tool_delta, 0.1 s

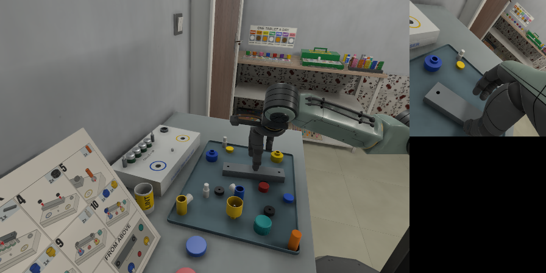R 173 421 628, 0 100 0, 14 0 99, 54, tips 19 20 149, 30 92 150, 8 92 150, -14 48 79. Base. Camera 1291, 2 49 87, 100 -4 0

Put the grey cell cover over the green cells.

R501499518500500500501t500500500r500500500 B500500500
